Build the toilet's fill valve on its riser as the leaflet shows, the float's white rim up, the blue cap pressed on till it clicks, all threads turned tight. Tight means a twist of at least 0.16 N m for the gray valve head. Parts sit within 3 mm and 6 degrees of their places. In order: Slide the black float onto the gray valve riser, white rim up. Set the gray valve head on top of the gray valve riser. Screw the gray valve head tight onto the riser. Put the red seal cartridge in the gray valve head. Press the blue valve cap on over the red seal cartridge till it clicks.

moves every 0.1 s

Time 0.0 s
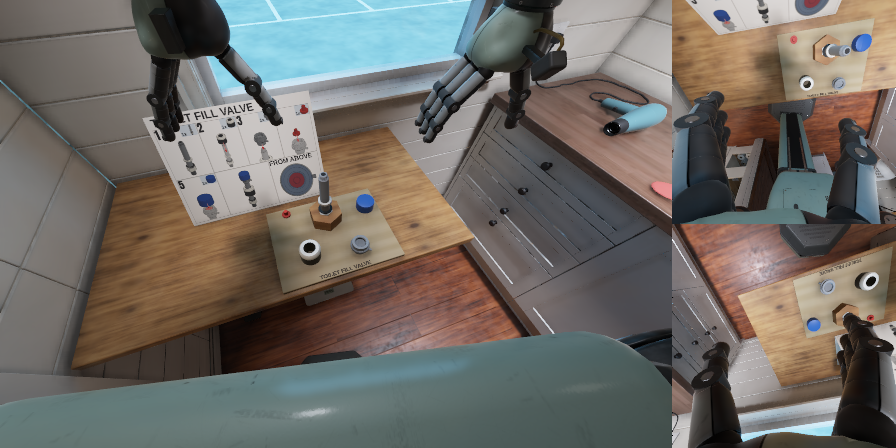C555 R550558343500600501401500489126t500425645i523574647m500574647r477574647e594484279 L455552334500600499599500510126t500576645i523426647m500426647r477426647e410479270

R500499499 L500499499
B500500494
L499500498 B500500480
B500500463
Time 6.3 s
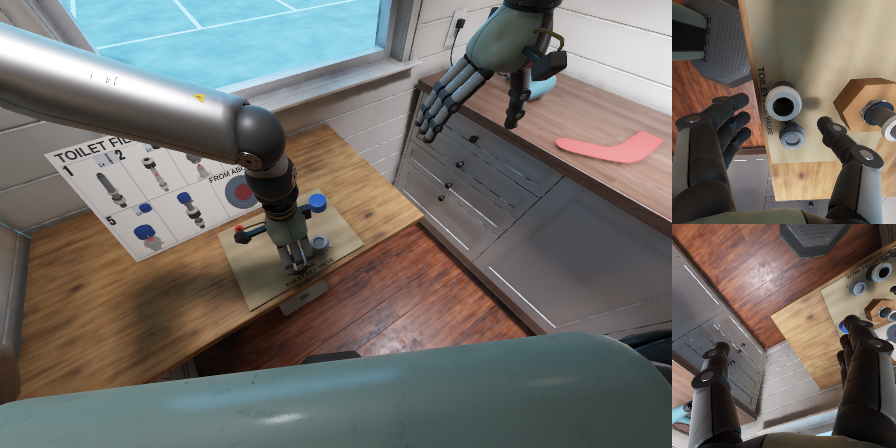C555 R550558343500600501401500489126t500425645i523574647m500574647r477574647e594484279 L471625320500600500458500591079t500549645i523453647m500453647r477452647e407519307

L500509499t500497500i500503500m500503500r500503500
L499519498t500494500i500506500m500506500r500506500
L499524498t500490500i500510500m500510500r500510500
L500525498t500490500i500511500m500511500r500511500
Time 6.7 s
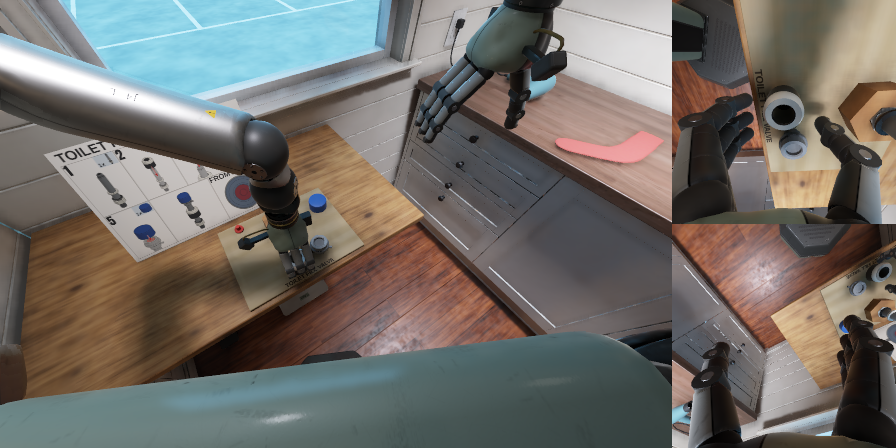C555 R550558343500600501401500489126t500425645i523574647m500574647r477574647e594484279 L471632320500600500458500591069t500545645i523458647m500458647r477457647e408523309

L500520498t500492500i500512500m500512500r500512500
L499513498t500491500i500505500m500505500r500505500
L499506499t500495500i500505500m500505500r500505500
Lt500497499i500502499m500502499
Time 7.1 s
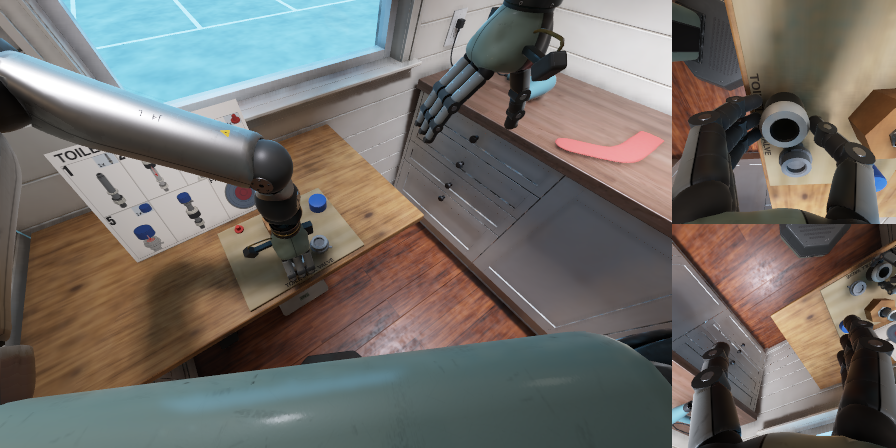C555 R550558342500600501401500489126t500425645i523574647m500574647r477574647e594484279 L471639320500600500458500591053t500537645i523467647m500466647r477467647e409528311

L500500499t500489498i500506499m500508499r500507499
Lt500481495i500510498m500512498r500510498
Lt500480495i500509498m500513498
L500499499t500481495i500508498m500517497r500509498
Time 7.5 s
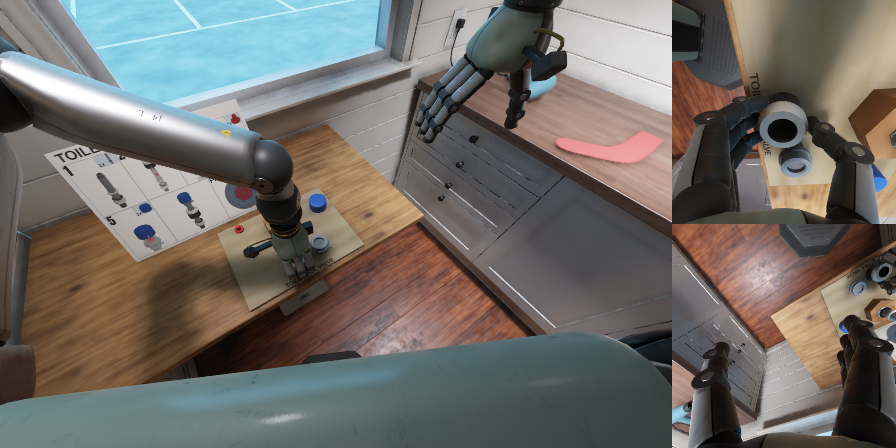C555 R550558343500600501401500489126t500425645i523574647m500574647r477574647e594484279 L471639320500600500458500591050t500533644i523475645m500466647r477472646e409528311

L499494499t500485497i500504500m500514498r500507499
L499486499t500487498i500502500m500512498r500506499
L499473499t500489498i500501500r500505499e497481492
L499461501t500491498m500511498r500504499e495474488
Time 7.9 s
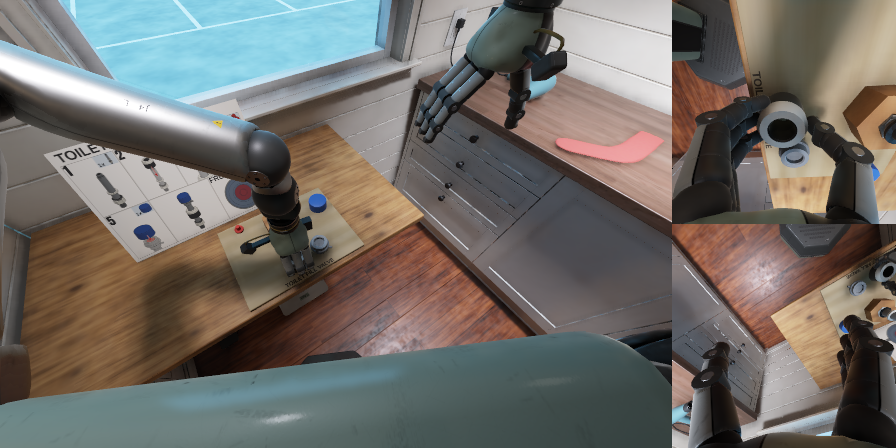C555 R550558342500600501401500489126t500425645i523574647m500574647r477574647e594484279 L471635320500600500458500591050t500533645i523476646m500466647r477472646e408524309

L497455507t500492499i500499500m500510499r500503499e492472485
L493454512t500493499
L490454517m500511498
L489455521m500512498r500502500
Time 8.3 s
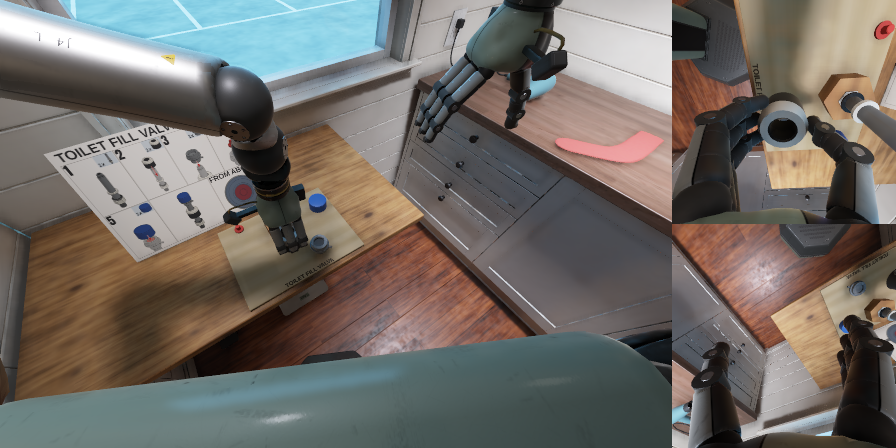C555 R550558343500600501401500489126t500425645i523574647m500574647r477574647e594484279 L469613325500600500458500591051t500534645i523475646m500466647r477472646e404512302

L488457523
L487459525m500511498e501481487
L486463528e505481489
L484466531e511478488
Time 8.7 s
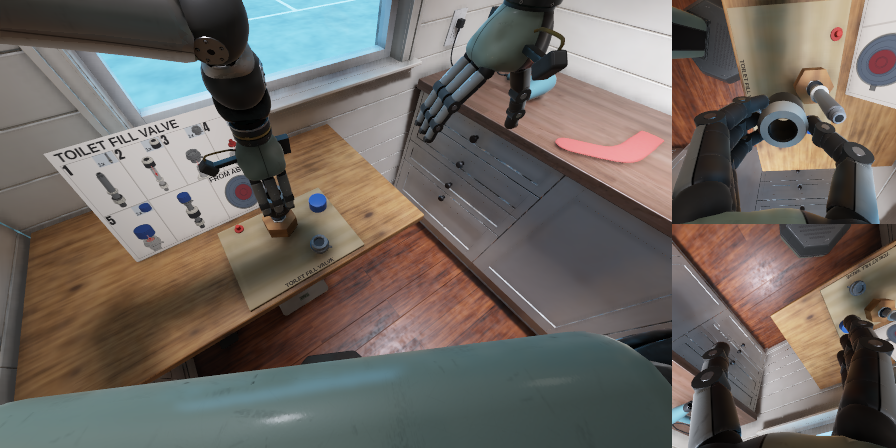C555 R550558343500600501401500489126t500425645i523574647m500574647r477574647e594484279 L463595337500600500458500591051t500534645i523475646m500466647r477472647e403503296

L483475533e514483493
L484484532e513493500
L487494524
L492501513
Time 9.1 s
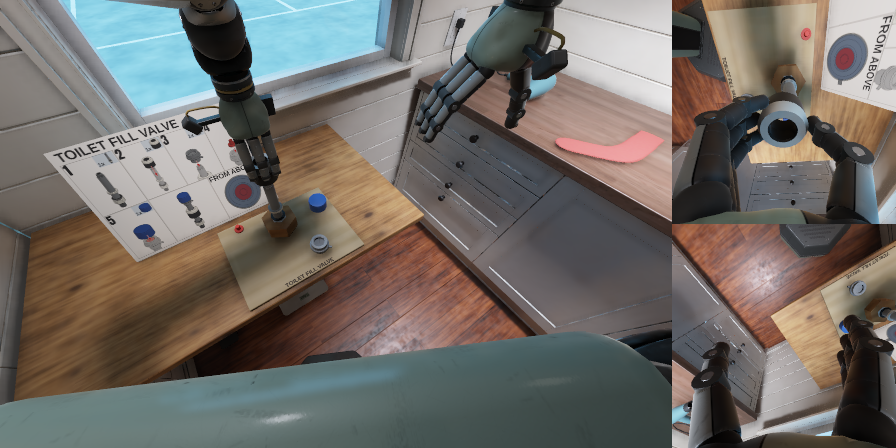C555 R550558343500600501401500489126t500425645i523574647m500574647r477574647e594483279 L457587350500600500458501591051t500534645i523475646m500466647r477472647e408499294

L496502504
hold
hold
hold
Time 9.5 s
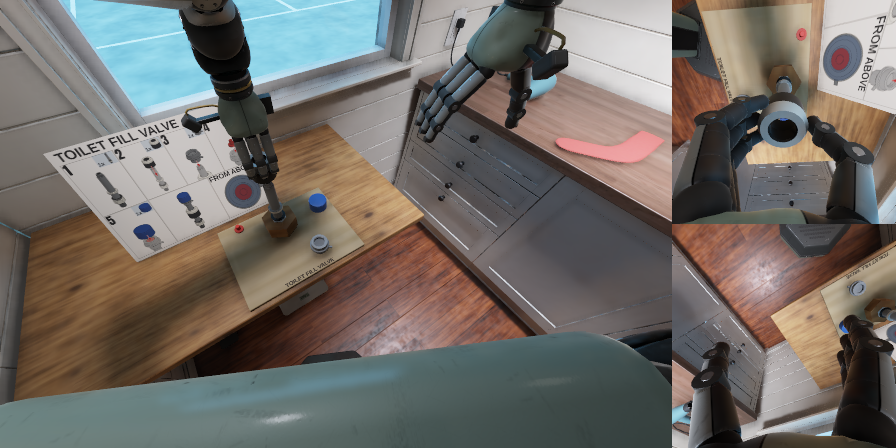C555 R550558342500600501401500489126t500425645i523574647m500574647r477574647e594483279 L456588352500600500458500591051t500534645i523475646m500466647r477472647e408499295

hold
hold
L500507499
L501514499
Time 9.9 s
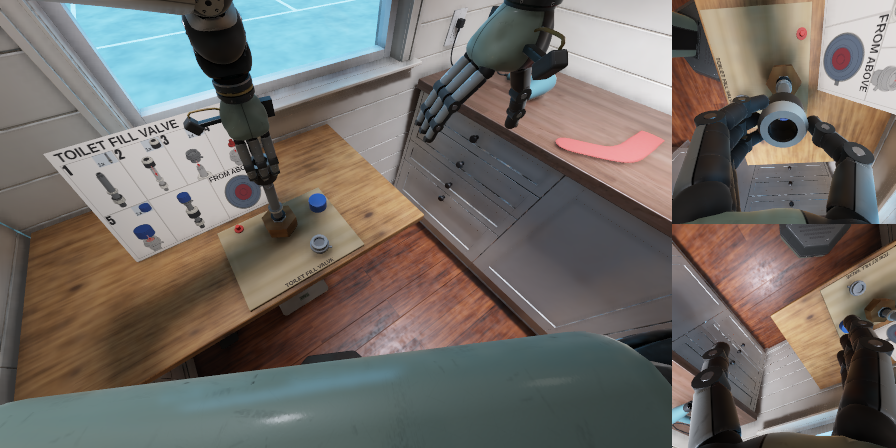C555 R550558343500600501401500489126t500425645i523574647m500574647r477574647e594483279 L456590352500600500458500591051t500534645i523475646m500466647r477472647e408500295

L501517499
L500517499
L500519499
L500521499
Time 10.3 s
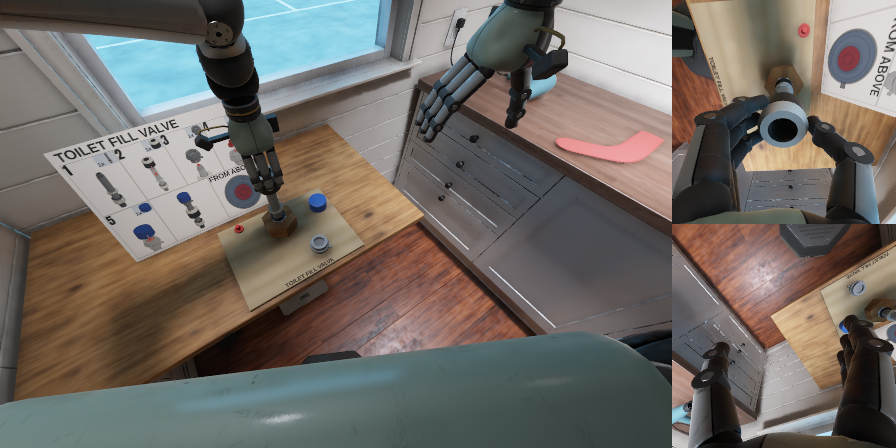C555 R550558342500600501401500489126t500425645i523574647m500574647r477574647e594483279 L457599352500600500458500591051t500534645i523475646m500466647r477472647e407504298

L499526498
L499530498
L499529499e501514510
L499525499e502511508
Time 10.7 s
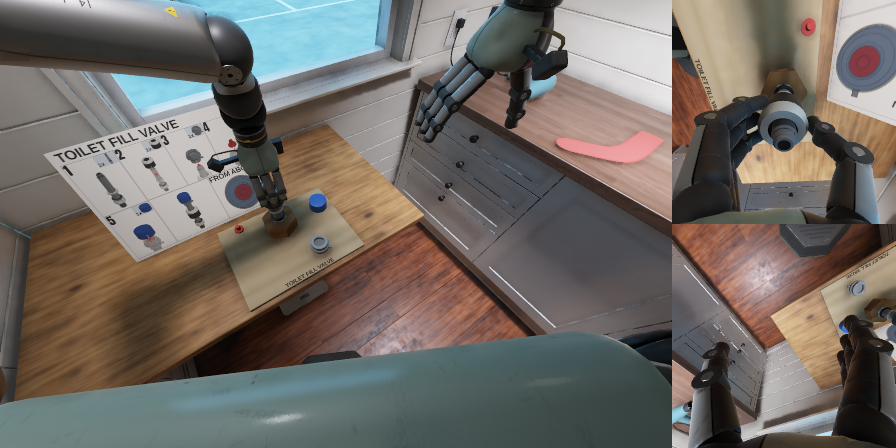C555 R550558342500600501401500489126t500425645i523574647m500574647r477574647e594484279 L456612352500600500458500591051t500534645i523475646m500466647r477472647e407510302

L500518498
L500512498
L500504499
hold
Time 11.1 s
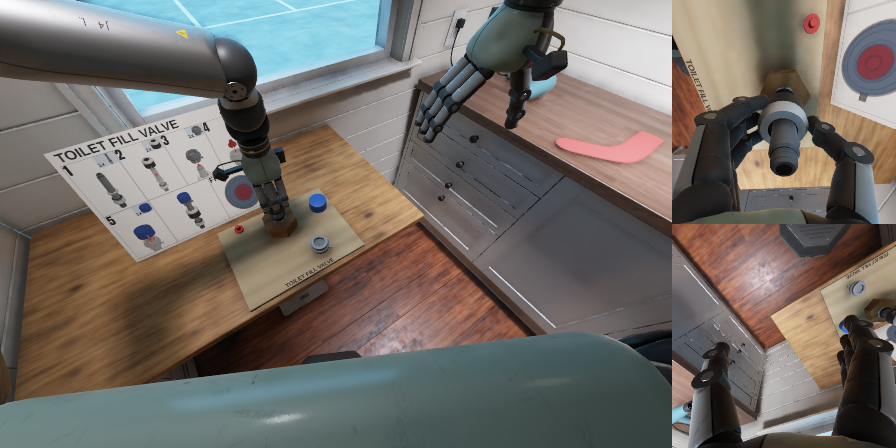C555 R550558342500600501401500489126t500425645i523574647m500574647r477574647e594484279 L456616352500600500458500591051t500534645i523475646m500466647r477472647e407513304

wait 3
L499501499t500496499m500506499r500501499
L499502499t500501500m500501500r500501500
Li500499500m500499500r500499500
L500500499
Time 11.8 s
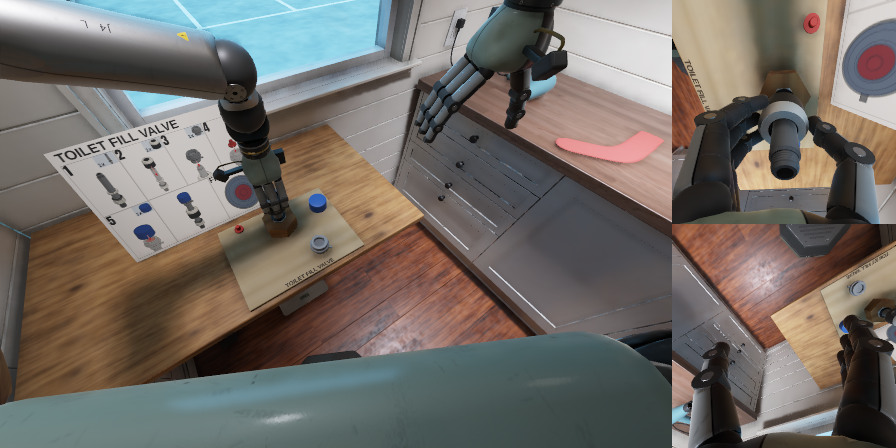C555 R550558342500600501401500489126t500425645i523574647m500574647r477574647e594484279 L456617352500600500458500591053t500536645i523474646m500465647r477472646e406514304

Lt500501500i500498500m500499500r500498500
L500499498500498500500i500498500m500499500r500498500
L500493498500491500500t500505500i500494500m500495500r500494500
L499485499500482500500t500509500i500487501m500492500r500489500
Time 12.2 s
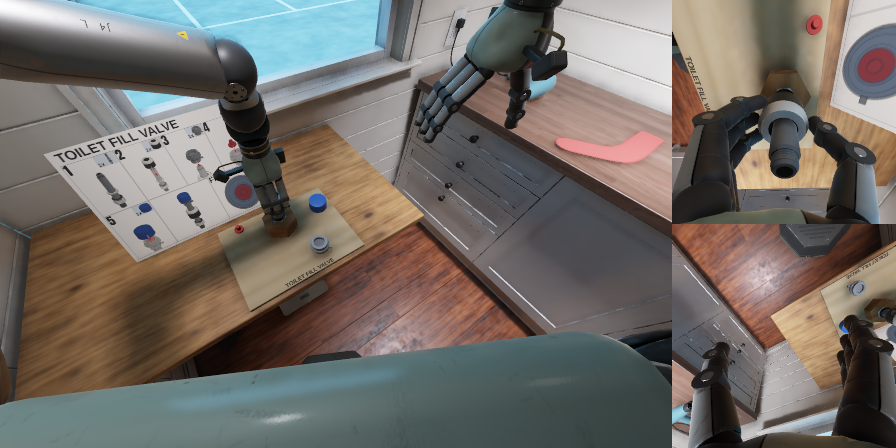C555 R550558342500600501401500489126t500425645i523574647m500574647r477574647e594484279 L456616352500600500453500588056t500537645i523472646m500463647r477469647e406514304

L500471499501468500500i500487501r500489500
L503459497501456500500t500505500m500497499
L513456490500451500500t500501500i500495500e507480491
L524460484500450500500e515477492
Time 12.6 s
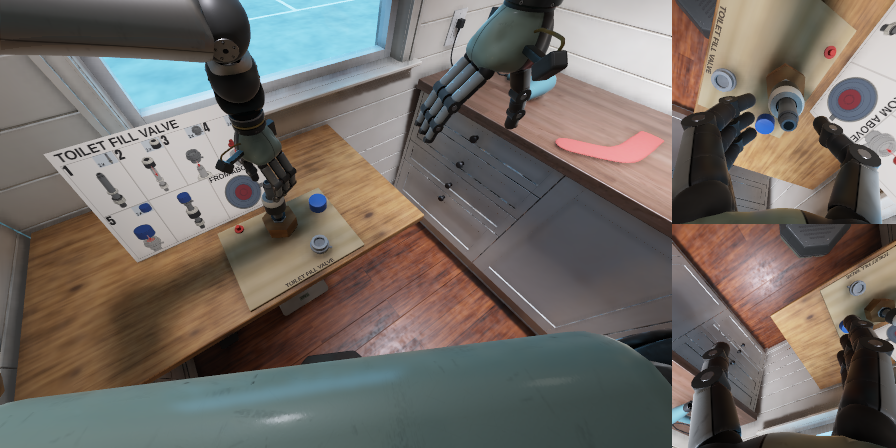C555 R550558342500600501401500489126t500425645i523574647m500574647r477574647e594484279 L459600350500600500411500545069t500544645i523459647m500458647r477459647e406508300

L535478477500450500500e516491500
L542498473500449500500e516506510
L541517474500450500500e518517517
L535530477501453499500e518521519
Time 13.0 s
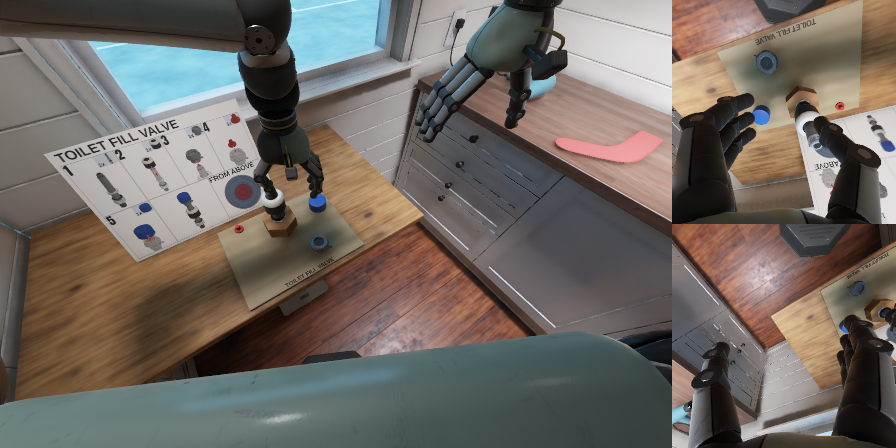C555 R550558343500600501401500489126t500425645i523574647m500574647r477574647e594483280 L475598340499600500404499471069t500544645i523458647m500458646r477458646e413508304

L528540480501463499500e519518516
L521545485500476499500e518520515
L513546489500488499500e513526515
L507543493e509526513
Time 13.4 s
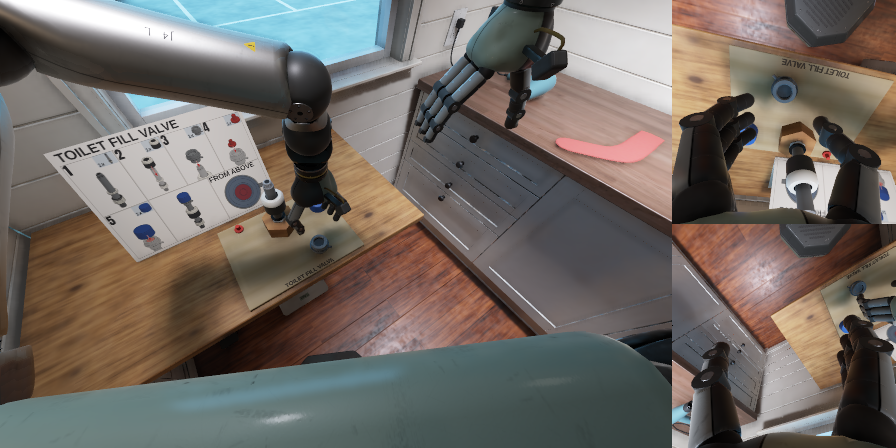C555 R550558342500600501401500489126t500425645i523574647m500574647r477574647e594484279 L485617333499600500423499436069t500544645i523458647m500458646r477458646e421518310

L502530497
L500518498
L499507499
hold
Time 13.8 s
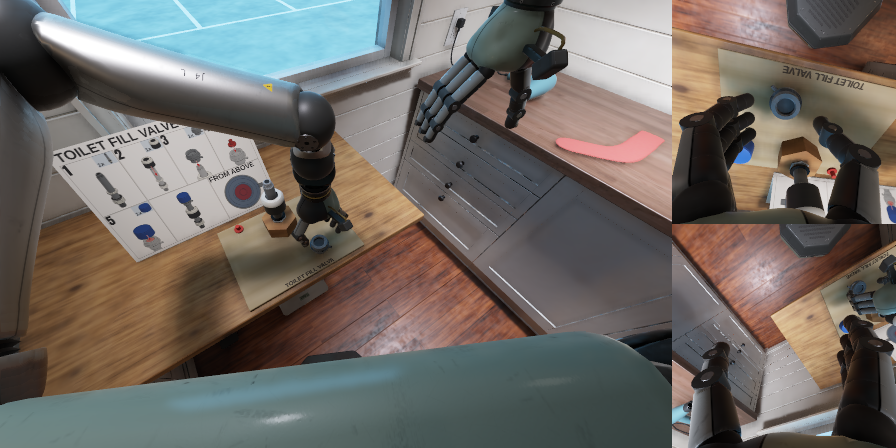C555 R550558342500600501401500489126t500425645i523574647m500574647r477574647e594483279 L486627333500600500423500436069t500544645i523458647m500458646r477458646e422523313

hold
hold
hold
L498507498t500497500i500503500m500504500r500504500
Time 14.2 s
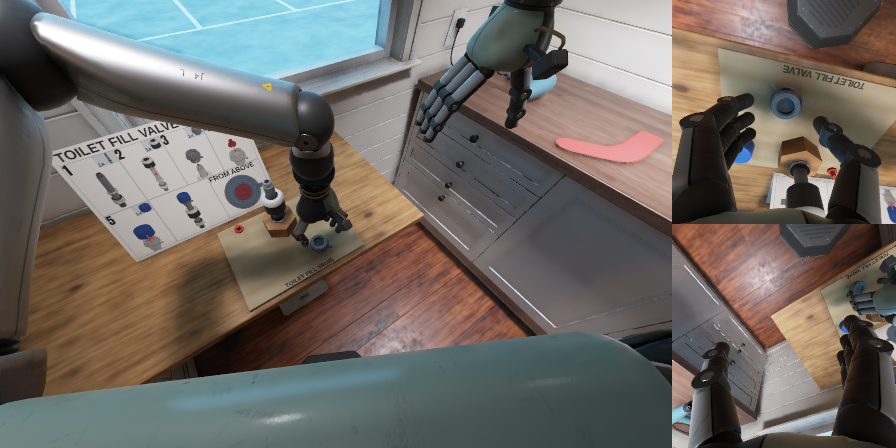C555 R550558342500600501401500489126t500425645i523574647m500574647r477574647e594483279 L486627333500600500423500436069t500544645i523458647m500458646r477458646e422523313

L497514498t500493500i500507500m500507500r500507500
L497519498t500490500i500510500m500510500r500510500
L498519499t500488500i500512500m500511500r500511500
L499515499t500488500i500512500m500512500r500512500
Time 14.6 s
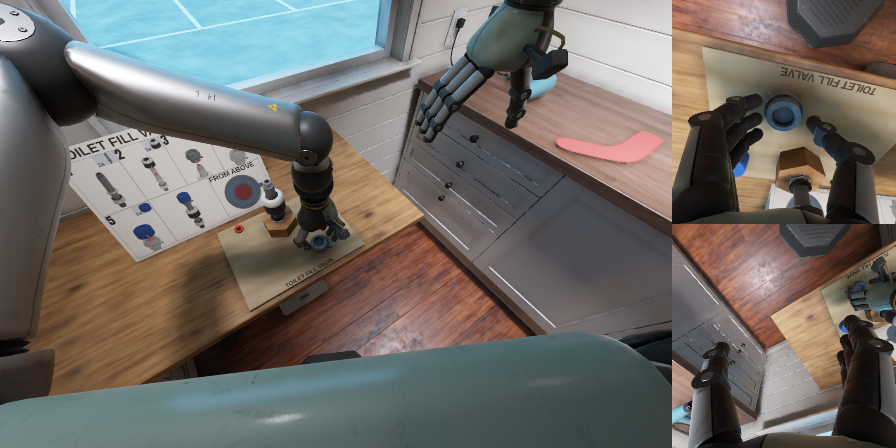C555 R550558342500600501401500489126t500425645i523574647m500574647r477574647e594483279 L486635332500600500423500436048t500534645i523469647m500469646r477469647e422528314

L499510499i500507500m500507500r500506500
L499505498t500494498i500503499r500503499
Lt500487496i500506498m500506498r500505498
L499500499t500480493i500509497m500511497r500510497
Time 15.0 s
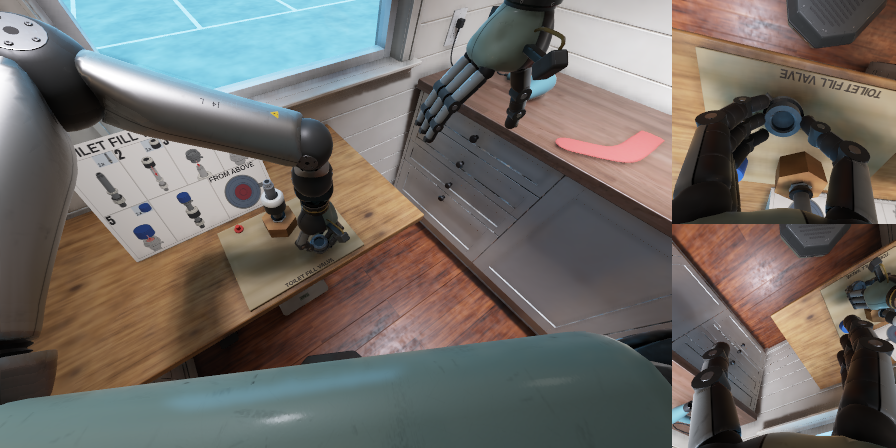C555 R550558342500600501401500489126t500425645i523574647m500574647r477574647e594483279 L486637332500600500423500436038t500527644i523477646m500471646r477476645e422530315

Lt500481494i500509498m500513497
Lt500482494i500508498m500518496r500508498
L500499499i500506499m500520495r500507499
L500494499t500484495i500505499r500506499
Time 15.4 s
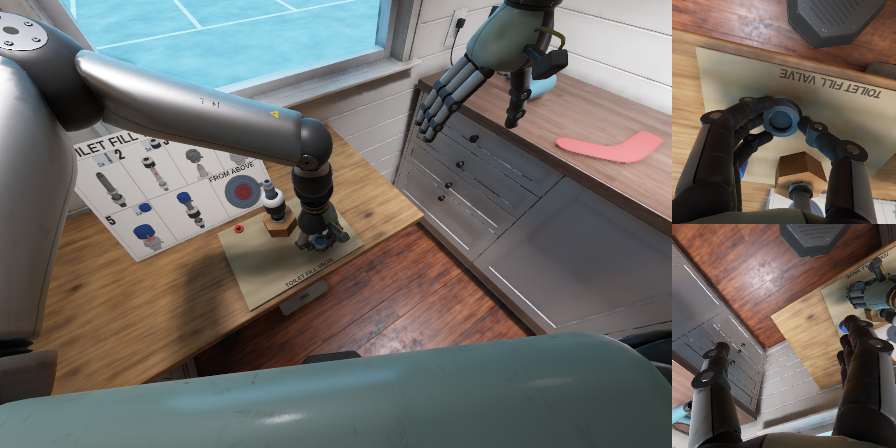C555 R550558343500600501401500489126t500425645i523574647m500574647r477574647e594483279 L486637332500600500423500436037t500524643i523482645m500470647r477481645e422530315

L499486499500499500500t500485495i500503499r500505499
L498473500500496500500t500486496m500518496r500504499e497482494
L496461501500492500500t500486496i500502500r500503499
L492455503500488500500t500487496m500517496
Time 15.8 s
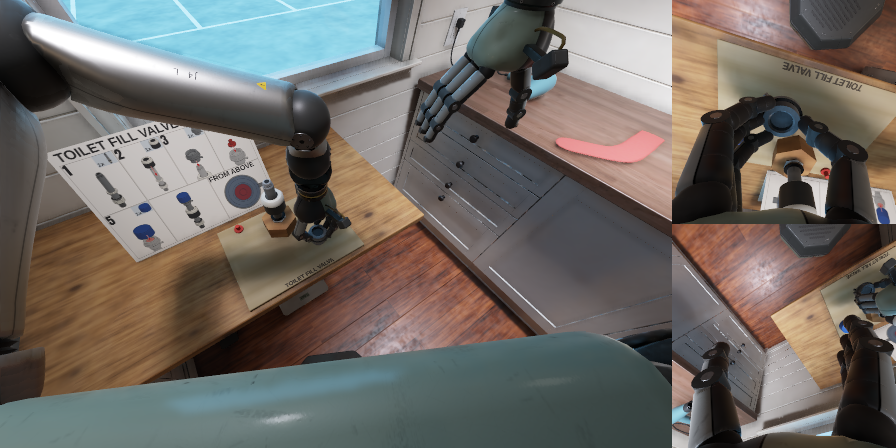C555 R550558342500600501401500489126t500425645i523574647m500574647r477574647e594483279 L484624333500600500429500429037t500525644i523481645m500470647r477481645e420523312

L488453506500485500500i500501500
L484453509500484500500t500488497r500502500e488475486
L481456511500484500500m500516497e491468482
L479458513500484500500t500489497e491471481
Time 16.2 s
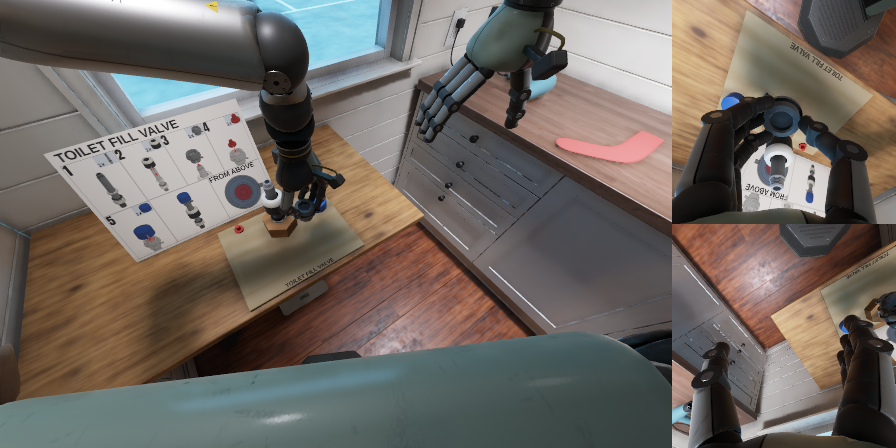C555 R550558342500600501401500489126t500425645i523574647m500574647r477574647e594484279 L477604338500600501448500414037t500525644i523481645m500470647r477481645e415512306

L476460514500484500500e492474481
L472462517500484500500t500490497m500515496r500502499e493475481
L469466518500484500500t500491498i500500499e494481484
L468474519500485500500r500501499e496485486
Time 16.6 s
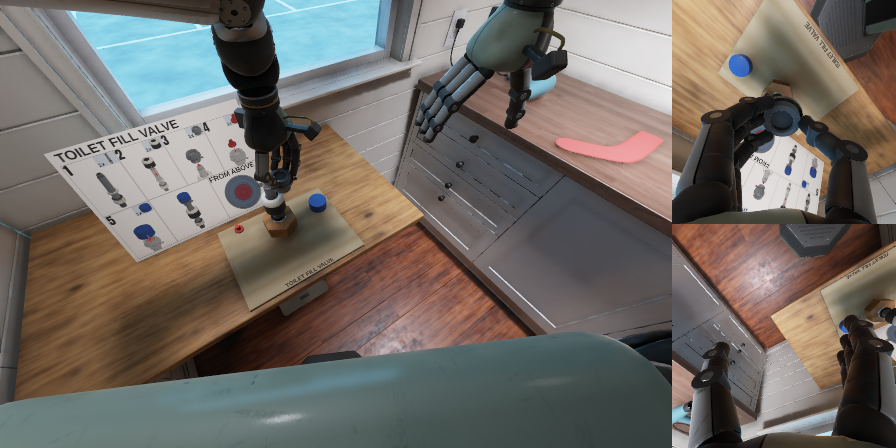C555 R550558343500600501401500489126t500425645i523574647m500574647r477574647e594483279 L465588346500600500471500404037t500526644i523481645m500471647r477481645e410501297

L468481519500487500500t500491498i500499500m500514497r500501500e498488490
L476490513500491501500
L486498507
L494501503
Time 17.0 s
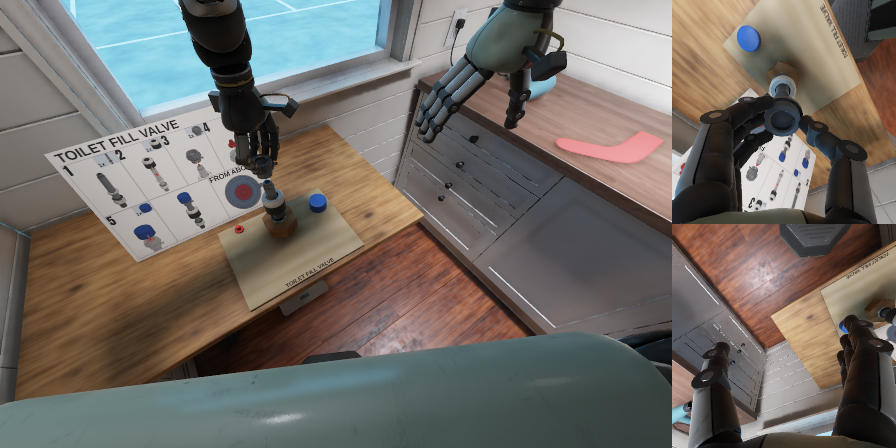C555 R550558343500600501401500489126t500425645i523574647m500574647r477574647e594484279 L457586352500600500481500402038t500526645i523481645m500471647r477481645e409498294

hold
L500499498
L500499498501499500500t500492498
hold
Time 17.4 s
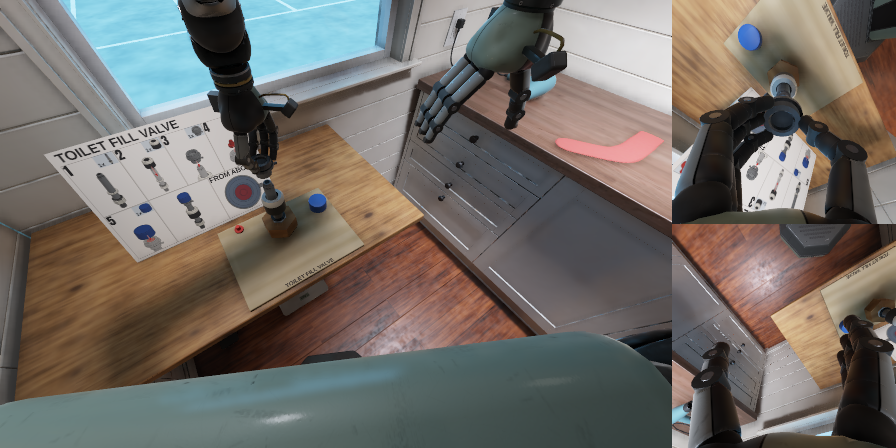C555 R550558342500600501401500489126t500425645i523574647m500574647r477574647e594484279 L456586352500600501482501402038t500526645i523480645m500471647r477481645e409498294

L499499498500500500500
Lm500513497
L500499499
L500500499
L500505499
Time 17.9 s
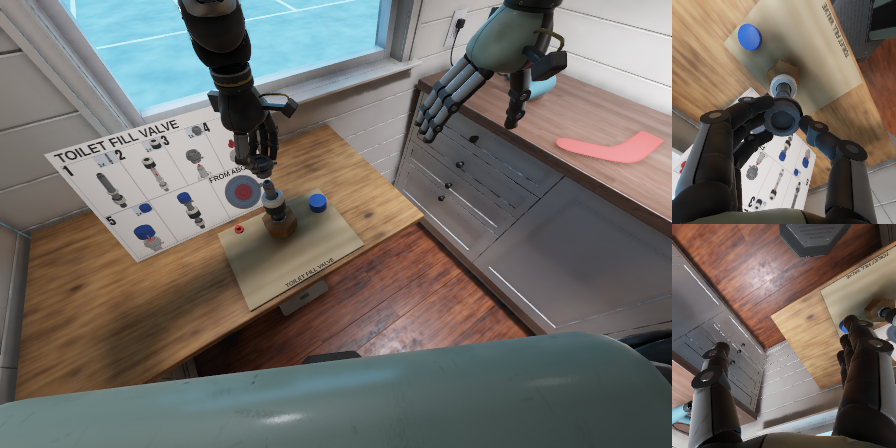C555 R550558342500600501401500489126t500425645i523574647m500574647r477574647e594484279 L456586352499600500482500402038t500526645i523480645m500471647r477481645e409498294

L501510498
L500512498
L500512499
L500509499
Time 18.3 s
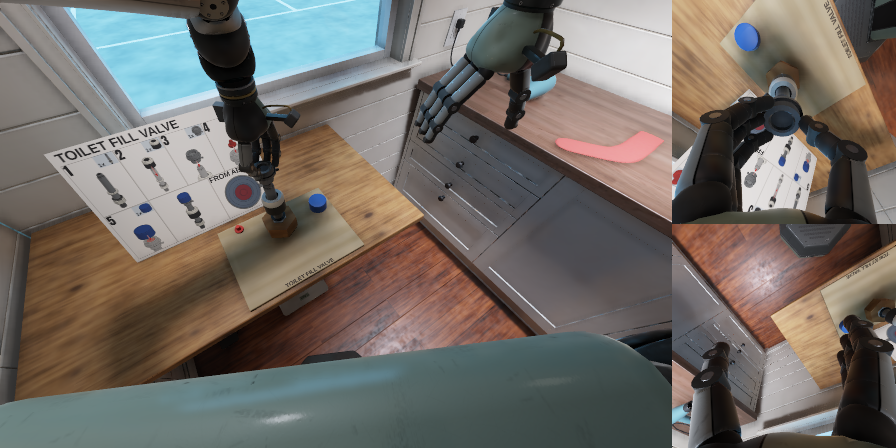C555 R550558343500600501401500489126t500425645i523574647m500574647r477574647e594484279 L457591352499600500482500402038t500526645i523480645m500471647r477481645e408501296

L500507499
L499505499
L499504498
hold
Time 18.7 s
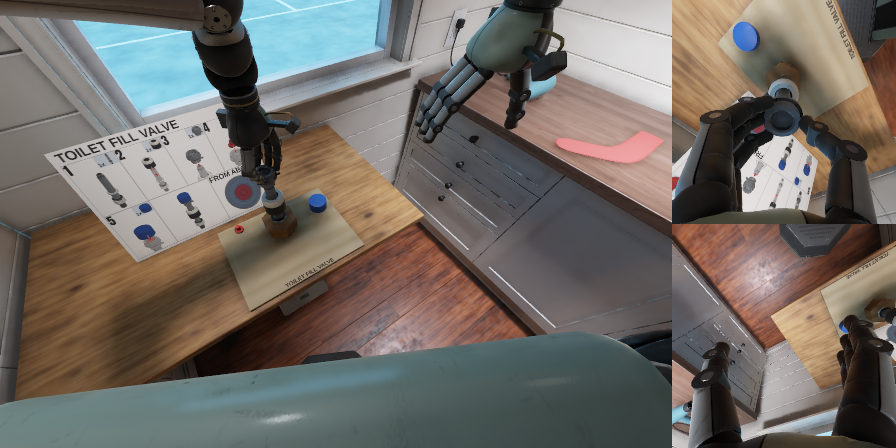C555 R550558342500600501401500489126t500425645i523574647m500574647r477574647e594484279 L457594352499600500482500402038t500526645i523480645m500471647r477481645e407503297

hold
hold
L499500499500514500500e505497499
L499500499500530500500
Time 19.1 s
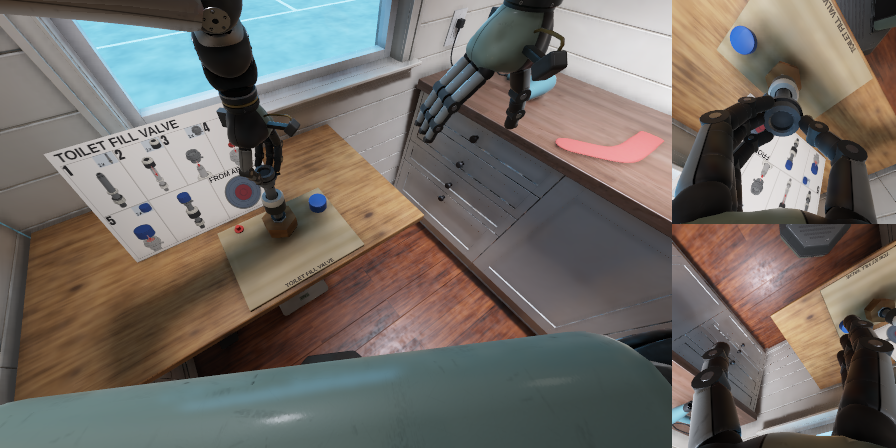C555 R550558342500600501401500489126t500425645i523574647m500574647r477574647e594483279 L457593352500600501467501406038t500526645i523480645m500471647r477481645e408501297

L500500499499542500500
L500500499499550500500e510491497
L499500500499553501500
L499500499499554501500e505497500
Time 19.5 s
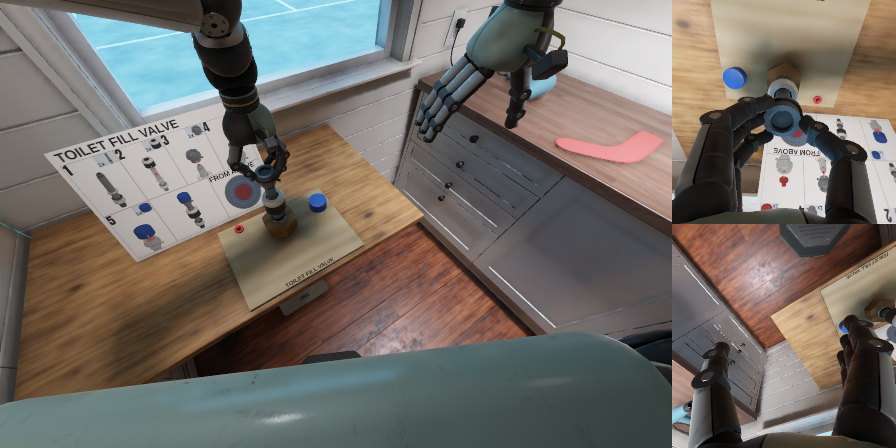C555 R550558343500600501401500489126t500425645i523574647m500574647r477574647e594484279 L457593352499600500411500454038t500526645i523480645m500471647r477481645e411497294

L499500499499554500500e500504503
L499500500500554500500
L499500500500555501500e502501502
L500500499500555501500
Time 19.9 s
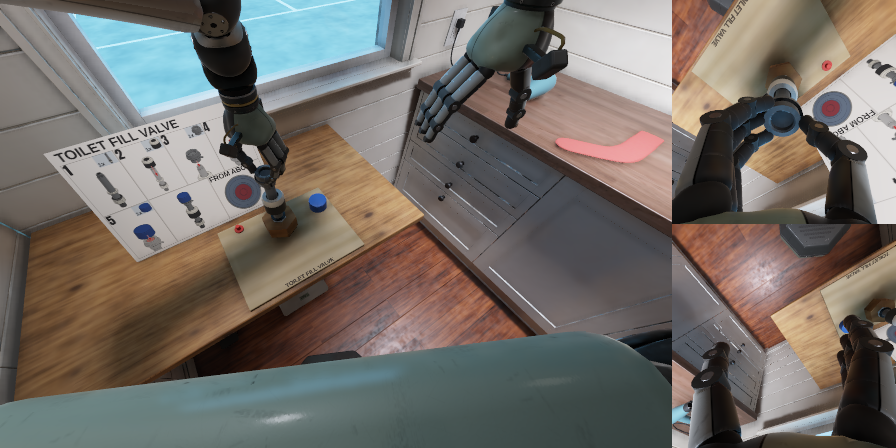C555 R550558343500600501401500489126t500425645i523574647m500574647r477574647e594484279 L457594352500600501406500534038t500526645i523480645m500471647r477481645e411498295

L500500499499553501500e503501503
L500500499499554501500
L500500500500554500500e501503503
L500500499500554500500
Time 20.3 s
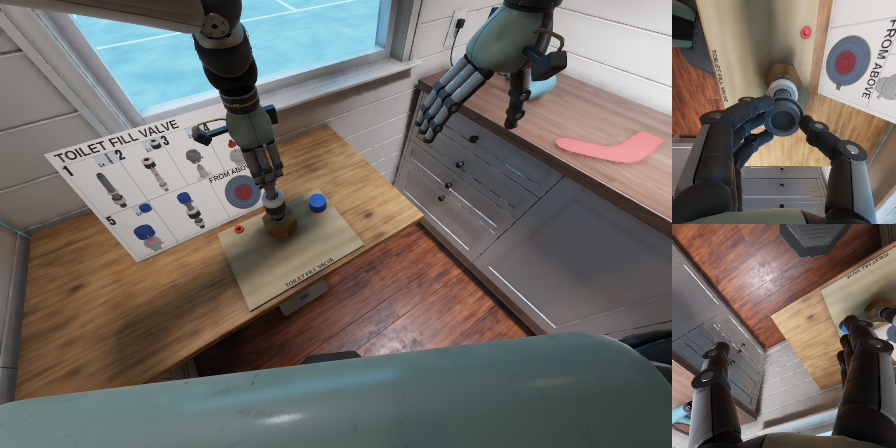C555 R550558343500600501401500489126t500425645i523574647m500574647r477574647e594484279 L457594352500600500451500587038t500526645i523480645m500471647r477481645e411498295

L500500499500555501500e502502502
L501500499500554501500
L501500499499554500500e501503503
L500500498500554501500
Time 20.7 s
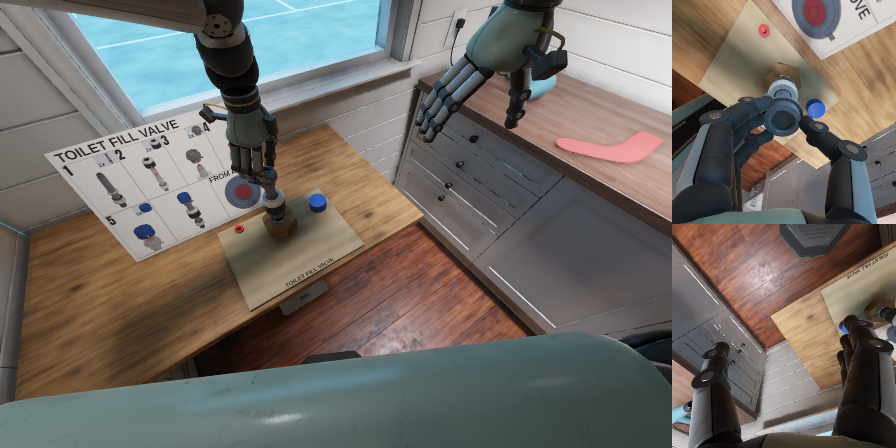C555 R550558343500600501401500489126t500425645i523574647m500574647r477574647e594484279 L457594352500600500541500591038t500526645i523480645m500471647r477481645e411498295

L500500498500554500500e501501501
L500500498500554500500
L500500498500554500500e500502502
L500500498500555501500e499504503
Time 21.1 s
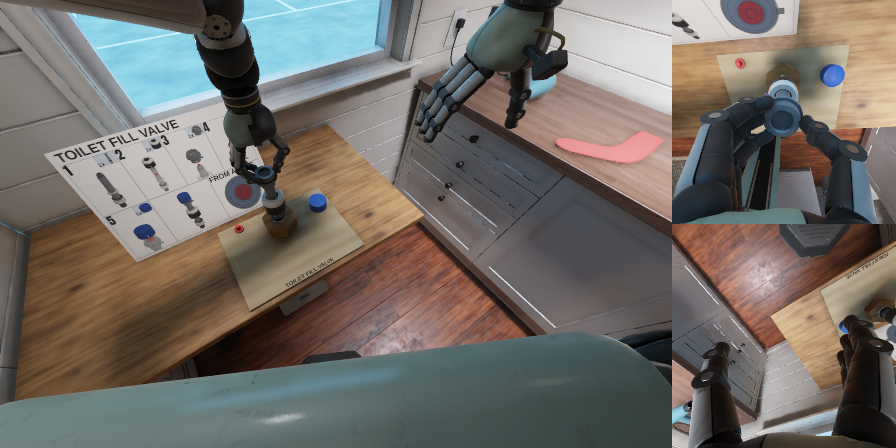C555 R550558343500600501401500489126t500425645i523574647m500574647r477574647e594484279 L457594352500600500595500531038t500526645i523480645m500471647r477481645e412497295

L499500498500554500500
L499500498499554500500e501501501
L499500498499554500500
L500500499500553500500e504497499
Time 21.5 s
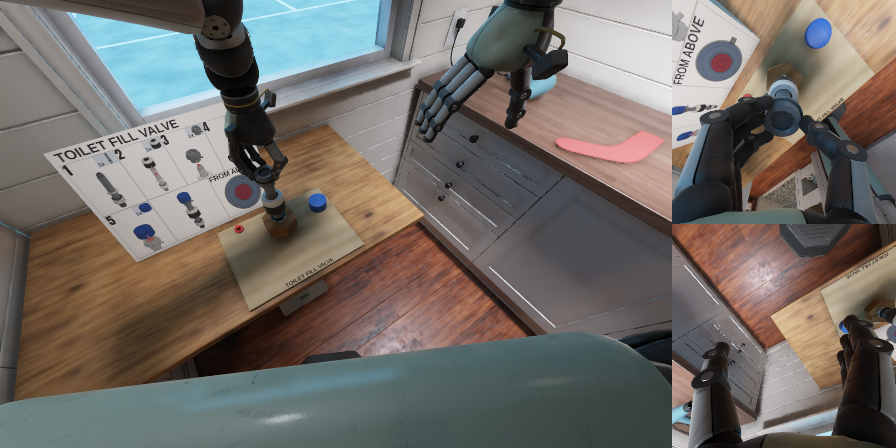C555 R550558343500600501401500489126t500425645i523574647m500574647r477574647e594483279 L457594352500600500588500452038t500526645i523480645m500471647r477481645e412497294

L500500498500546500500
L499499498500535500500
L499500499500520500500
L499500499
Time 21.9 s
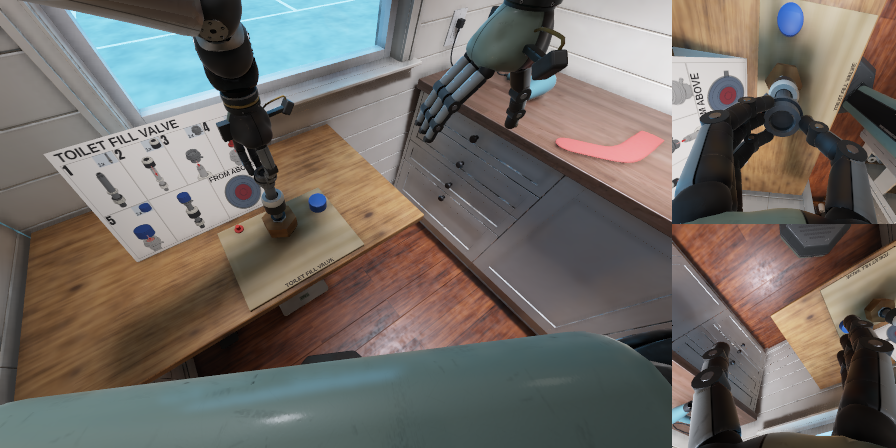C555 R550558343500600501401500489126t500425645i523574647m500574647r477574647e594483279 L457594352500600500559501419038t500526645i523480645m500471647r477481645e413494293

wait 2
Lt500496499m500507498
Lt500499500m500501500
Lt500501500i500499500m500499500r500499500
hold
Lt500501500i500498500m500499500r500498500
L499500500500498500500t500501500i500498500m500499500r500498500
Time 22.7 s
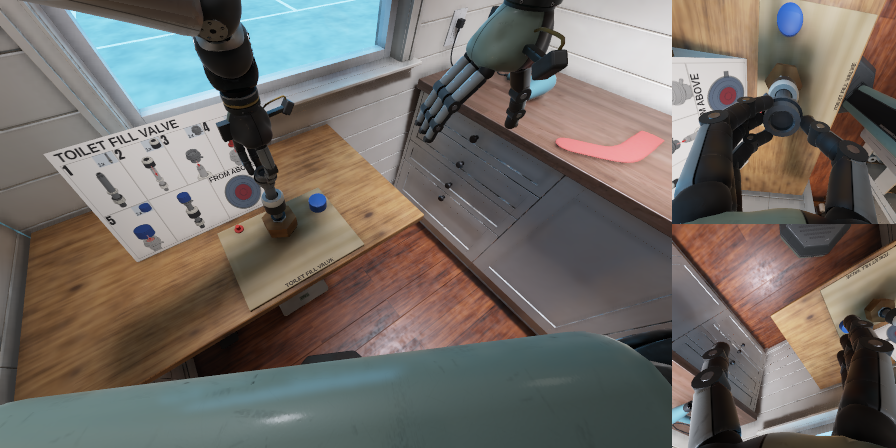C555 R550558343500600501401500489126t500425645i523574647m500574647r477574647e594483279 L457594352500600500559501420042t500528645i523479645m500469647r477480645e413494293

L499499500500485500500t500505500i500494500m500495500r500493500
L499499499500471500500t500509500i500489501m500492500r500487501
L499500499501458500500t500508500i500489501m500494500r500488501
L499500499501448499500t500505500i500492501m500498500
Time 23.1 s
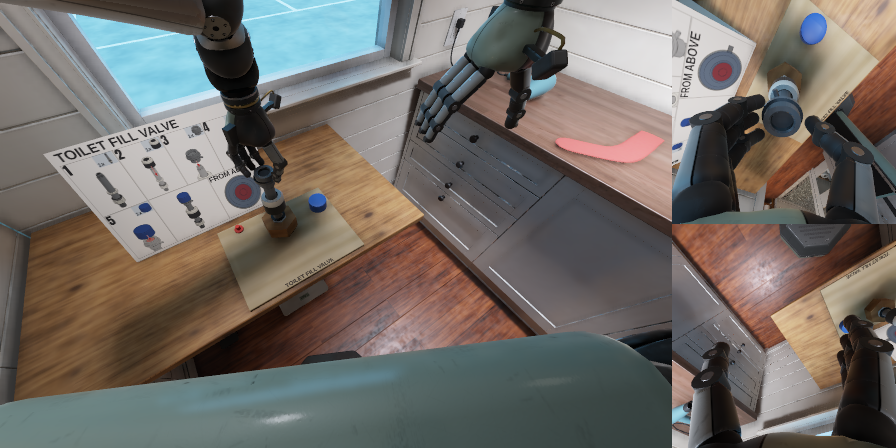C555 R550558343500600501401500489126t500425645i523574647m500574647r477574647e594483279 L457594352499600500591501458055t500535645i523469646m500463647r477468646e412497294

L499499499501445499500m500501500
L499499498500444500500i500498501m500502500
L500500498500444500500m500503500
L500500499501445500500i500499500r500499500e497509506
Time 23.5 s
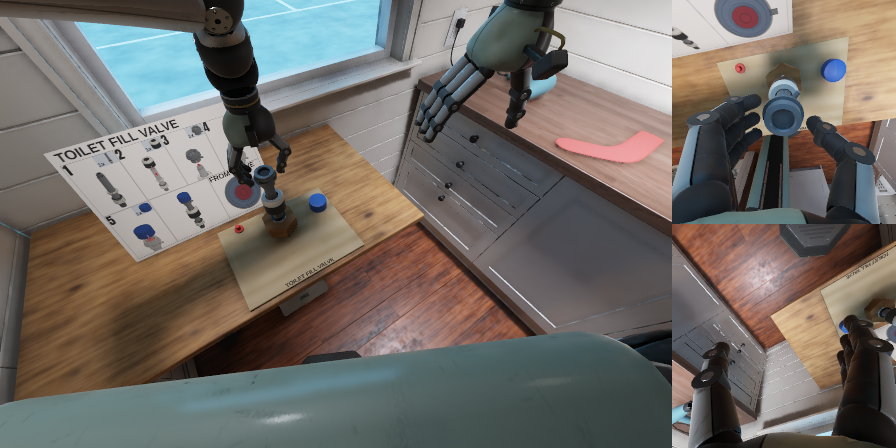C555 R550558342500600501401500489126t500425645i523574647m500574647r477574647e594483279 L457594352500600500591500541054t500536645i523466647m500465647r477466646e408503297

L500500499501444500500
L500499498501445500500e500504503
L499499498501444499500e501502502
L500499499501444499500e502499500
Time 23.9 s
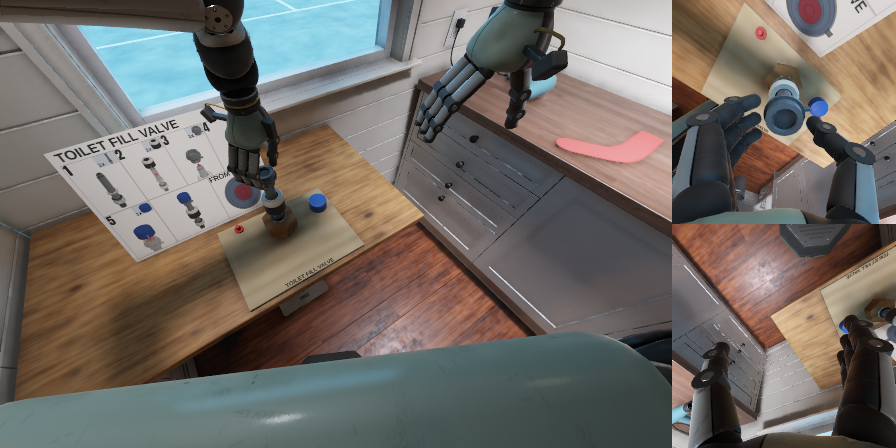C555 R550558342500600501401500489126t500425645i523574647m500574647r477574647e594484279 L457594352500600501529499596053t500536645i523466646m500465647r477466646e407504298

L500500499500445499500
L499499499500444500500e503499501
L499499499501444500500
L500499498501445500500e502500501
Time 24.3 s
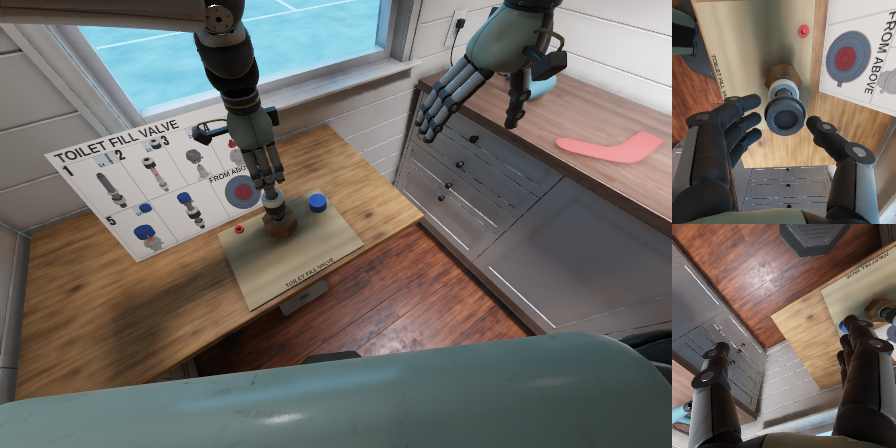C555 R550558342500600501401500489126t500425645i523574647m500574647r477574647e594484279 L457594352500600500447499585053t500536645i523466646m500465647r477466646e407505298

L499500498501445499500e502500500
L500499499501445500500e503499500
L500499499500443500500e502501502
L500499499501445499500e501500501
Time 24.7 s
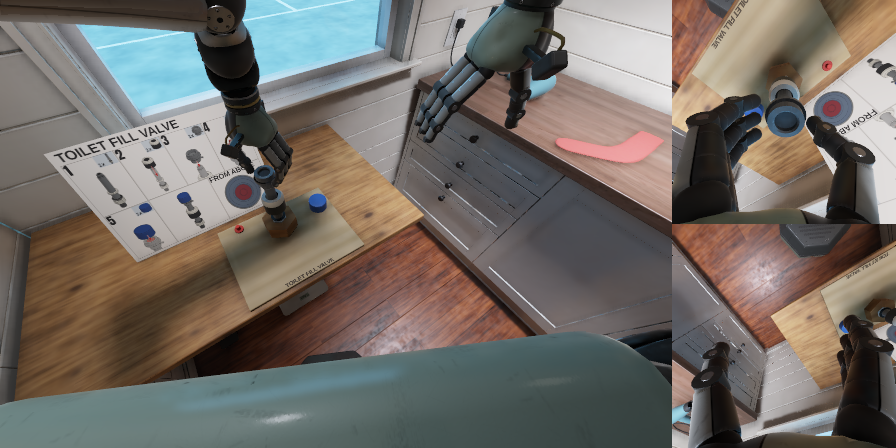C555 R550558343500600501401500489126t500425645i523574647m500574647r477574647e594484279 L457594352499600500401499516053t500536645i523466646m500465647r477466646e407504298

L499500499501445499500e500501501
L499499498501445499500e501501501
L499499498500453500500e502500500
L499499499500464500500
